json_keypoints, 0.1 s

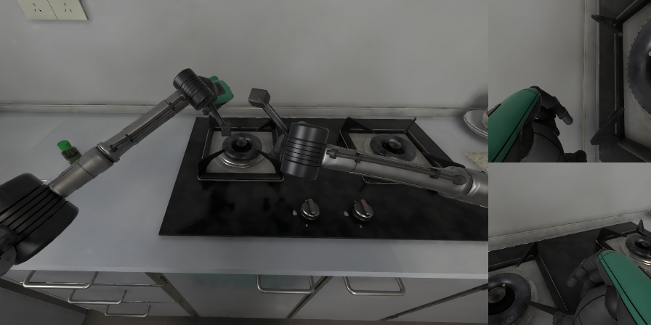R 544 -87 102, 45 30 -84, 69 -72 12, 24, tips 15 20 124, 15 74 125, 6 44 69, -10 40 63, -22 40 56. L 735 94 97, 54 39 -74, -69 71 -12, 24, tips 15 -19 124, 15 -74 125, 7 -43 71, -10 -41 63, -22 -39 56. Base. Head 0 35. Camera 170 0 432, 70 0 -71, 0 -100 0
{"right": {"points": [489.7, -123.1, 202.3, 529.0, -71.3, 99.1, 559.3, -102.9, 104.2], "thumb": [15.1, 20.2, 124.3], "index": [15.0, 74.4, 125.1], "middle": [6.5, 44.3, 68.6], "ring": [-9.8, 40.5, 62.6], "little": [-21.9, 40.0, 55.6]}, "left": {"points": [670.3, 47.4, 185.9, 719.9, 110.2, 93.8, 750.3, 78.6, 99.3], "thumb": [15.1, -19.4, 124.3], "index": [15.1, -73.7, 125.1], "middle": [6.7, -43.3, 70.7], "ring": [-10.4, -40.5, 62.6], "little": [-21.7, -39.5, 56.2]}, "base": [0.0, 0.0, 0.000], "head": [0.000, 0.604]}

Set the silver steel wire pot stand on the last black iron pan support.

{"right": {"points": [490.1, -123.1, 230.0, 528.2, -70.2, 126.5, 560.6, -104.0, 131.9], "thumb": [15.1, 17.1, 124.3], "index": [15.1, 76.0, 125.0], "middle": [6.5, 43.3, 73.7], "ring": [-9.8, 40.2, 65.5], "little": [-21.5, 39.8, 57.2]}, "left": {"points": [669.8, 47.3, 213.5, 718.0, 111.4, 121.2, 750.7, 77.5, 126.9], "thumb": [15.1, -17.1, 124.5], "index": [15.5, -76.7, 124.9], "middle": [6.7, -43.5, 73.9], "ring": [-10.4, -40.5, 64.6], "little": [-21.7, -39.5, 58.2]}, "base": [0.0, -0.1, 0.000], "head": [-0.001, 0.603]}
